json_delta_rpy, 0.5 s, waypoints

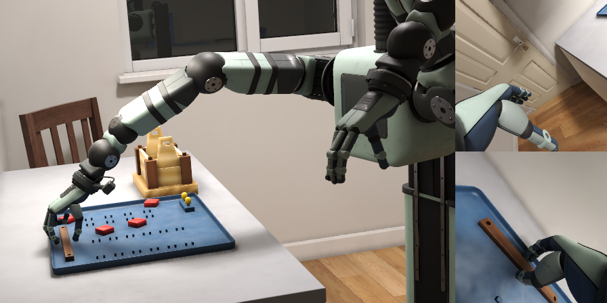R 684 -362 23, 3 -2 -100, 97 -25 4, 28, tips 13 19 105, 20 60 105, 5 59 106, -8 34 56. L 437 352 266, 0 0 -100, -100 0 0, 81, tips 13 10 103, 18 -89 104, 3 -89 105, -11 -90 102. Base. Camera 1144 1218 554, -48 -85 -22, -86 50 -7

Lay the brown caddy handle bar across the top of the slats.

{"right": {"position": {"x": 0.2, "y": 0.8, "z": -2.9}, "rotation": {"roll": 0.0, "pitch": -0.1, "yaw": 0.0}, "grip": 0.20, "thumb": {"thumb_x": 0.9, "thumb_y": 8.7, "thumb_z": 0.1}, "index": {"index_x": -2.0, "index_y": -3.3, "index_z": 1.0}, "middle": {"middle_x": -2.0, "middle_y": -4.1, "middle_z": 1.0}, "ring": {"ring_x": 0.0, "ring_y": 0.3, "ring_z": 0.4}}, "left": {"position": {"x": -0.3, "y": 0.2, "z": 0.0}}}
